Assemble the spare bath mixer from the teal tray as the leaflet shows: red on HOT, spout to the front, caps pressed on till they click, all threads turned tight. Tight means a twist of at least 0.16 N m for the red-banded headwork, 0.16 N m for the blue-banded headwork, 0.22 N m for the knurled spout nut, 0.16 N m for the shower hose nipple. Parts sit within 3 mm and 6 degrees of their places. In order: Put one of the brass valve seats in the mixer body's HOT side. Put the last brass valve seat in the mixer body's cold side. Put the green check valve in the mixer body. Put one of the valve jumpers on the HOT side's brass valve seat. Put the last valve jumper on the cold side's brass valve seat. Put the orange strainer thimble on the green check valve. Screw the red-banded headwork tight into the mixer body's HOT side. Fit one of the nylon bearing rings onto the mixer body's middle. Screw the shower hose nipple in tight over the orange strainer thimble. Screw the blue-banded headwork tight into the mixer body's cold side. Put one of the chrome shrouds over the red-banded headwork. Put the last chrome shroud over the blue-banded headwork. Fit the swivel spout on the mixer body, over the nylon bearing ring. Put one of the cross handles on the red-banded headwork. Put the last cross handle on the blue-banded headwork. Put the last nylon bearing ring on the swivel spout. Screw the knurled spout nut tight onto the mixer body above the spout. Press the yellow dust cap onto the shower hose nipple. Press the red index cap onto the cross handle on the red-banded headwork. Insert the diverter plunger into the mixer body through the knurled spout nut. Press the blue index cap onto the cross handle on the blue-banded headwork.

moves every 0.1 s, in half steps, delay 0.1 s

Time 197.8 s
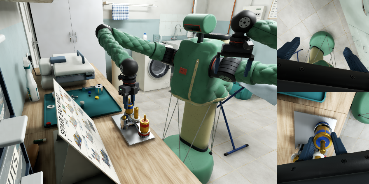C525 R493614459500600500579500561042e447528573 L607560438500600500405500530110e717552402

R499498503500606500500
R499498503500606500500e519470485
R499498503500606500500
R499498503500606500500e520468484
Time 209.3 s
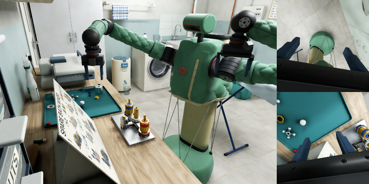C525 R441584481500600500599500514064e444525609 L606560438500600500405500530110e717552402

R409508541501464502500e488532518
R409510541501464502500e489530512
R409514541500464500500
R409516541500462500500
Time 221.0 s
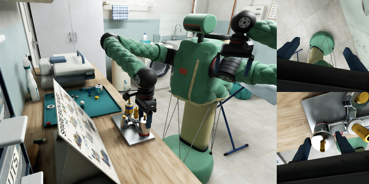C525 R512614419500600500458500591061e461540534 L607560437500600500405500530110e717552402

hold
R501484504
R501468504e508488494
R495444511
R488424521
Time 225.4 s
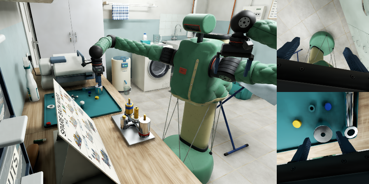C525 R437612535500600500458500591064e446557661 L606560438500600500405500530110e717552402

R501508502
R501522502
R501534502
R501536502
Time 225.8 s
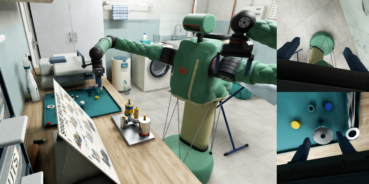C525 R437617535500600500458500591064e446558661 L606560438500600500405500530110e717552402

R501528502
R501516502
R503506501
hold
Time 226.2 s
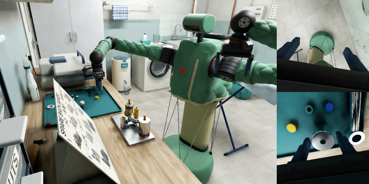C525 R437622535500600500458500591064e446560661 L606560438500600500405500530110e717552402

R501498502
R501498502500500500460
R501498502500500500460
R501498502500500500460
R501498502500500500460
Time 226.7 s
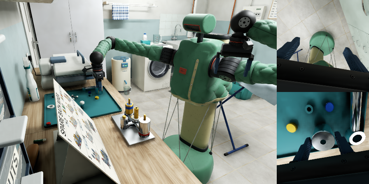C525 R437622535500600500458500591051e446560661 L606560438500600500405500530110e717552402

R501498502500500500490
R501498502500500500490
R501498502500500500490
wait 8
R502486503
R504472499e498486490
R511448488e495474479
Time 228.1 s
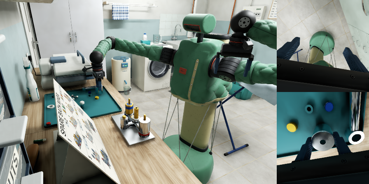C525 R438619535500600500458500591051e446559661 L606560438500600500405500530110e717553402

R522430472e490468465
R535426456e485464447
R545428442e482460432
R551434433e482458425
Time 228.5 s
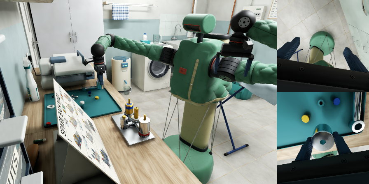C525 R444605526500600500458500591051e444551652 L606560438500600500405500530110e717552402

R553442429e483458417
R557448424e484460411
R558456423e486464410
R558460423e489466408
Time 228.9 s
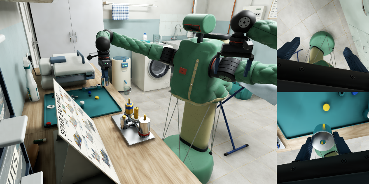C525 R456594509500600500458500591051e441542634 L606560438500600500405500530110e717552402

R558464423e494464404
R560468422e498464402
R560470422e501468400
R561474419e504472397
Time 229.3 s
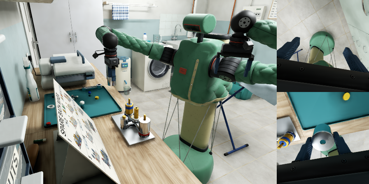C525 R469587491500600501458500591051e441533614 L607560438500600500405500530110e717552402

R561480419e507478398
R561484419e510480396
R560490422e514484398
R560500422e516490397
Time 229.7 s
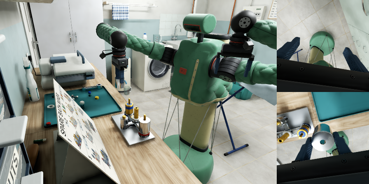C525 R483584473500600501458500591051e444528593 L607560437500600500405500530110e717552402

R556510427e516498401
R544522440e513506418
R530534459
R515542483
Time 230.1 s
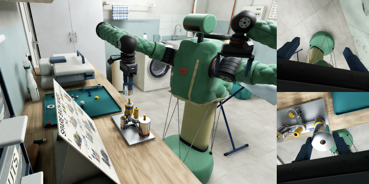C525 R493590459500600501458500591051e447528577 L607560437500600500405500530110e717552402

R506546498
R502536503
R499522503
R499506503
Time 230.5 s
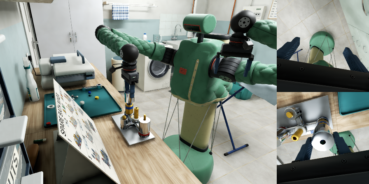C525 R493598459500600500458500591051e445532575 L606560438500600500405500530110e717552402

R501500502
hold
hold
hold
hold
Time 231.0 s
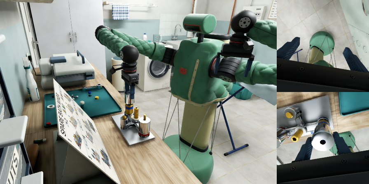C525 R494598458500600500458500591051e445532575 L607560438500600500405500530110e717552402

R499496506
hold
hold
R499496503
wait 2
R499506503
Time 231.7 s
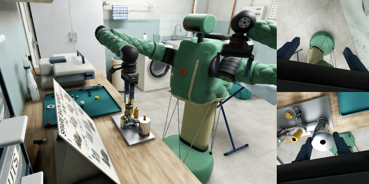C525 R493598459500600500458500591051e445532576 L607560438500600500405500530110e717552402

R499514503
R501518504
R502518503e499510488
R501518502e501508487
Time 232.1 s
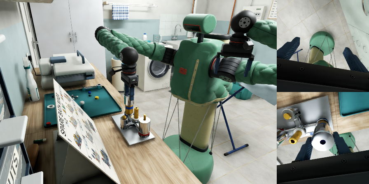C525 R493602459500600500458500591051e445534575 L606560438500600500405500530110e717552402

R501516502
R499518503
R499516503
hold
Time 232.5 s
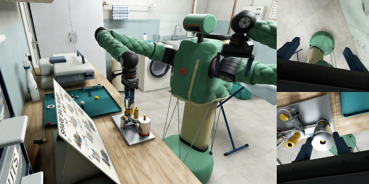C525 R493607459500600500458500591051e444536574 L607560438500600500405500530110e717552402

R501498504
hold
hold
R501506502
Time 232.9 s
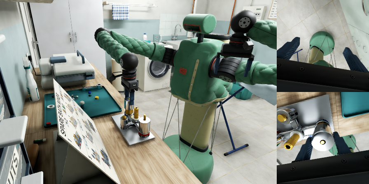C525 R493607459500600500458500591051e444536575 L607560438500600500405500530110e717552402

R499516503
R499522503
R499524503
R499518503
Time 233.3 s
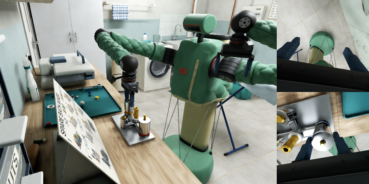C525 R493612459500600500458500591051e444538574 L606560438500600500405500530110e717552402

R499508503
R501502502
R501498502498500501510
hold
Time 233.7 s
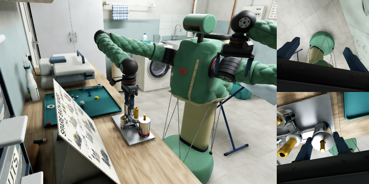C525 R493614459500600500458500591051e444539574 L607560438500600500405500530110e717552402

R499498503500500500500
hold
hold
R501498504
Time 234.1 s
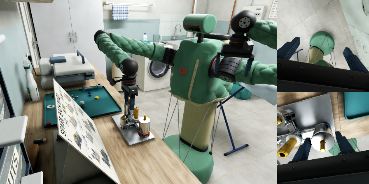C525 R493614459500600500458500591061e444539574 L607560438500600500405500530110e717552402

hold
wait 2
R501484502
R499468503e505488494
R497444509e506476505
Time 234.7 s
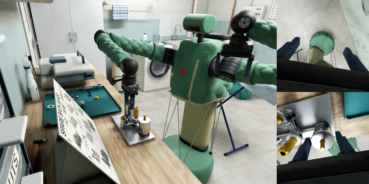C525 R493611459500600500458500591061e444538574 L606560437500600500405500530110e717552402

R492426520500502500500e506470515
R480420538499506503500
R468422556498510504491
R457436571498512504500
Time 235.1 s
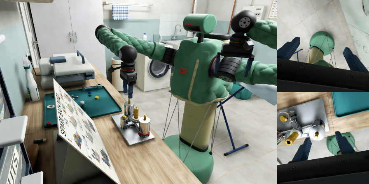C525 R489595466498600499462500592061e444530585 L607560438500600500405500530110e717552402

R452452582499512503500e494488579
R450464586499512503500e494494587
R446474591499514506500e493504592
R445484592499516506500e495512591
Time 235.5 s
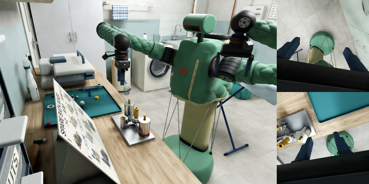C525 R478587484495600498471500596052e442529606 L607560438500600500405500530110e717552402

R446490591501514504500e496516593
R446498594501514504500e499522590
R446502591499514506500e502526591
R446506594499516506500e505530591
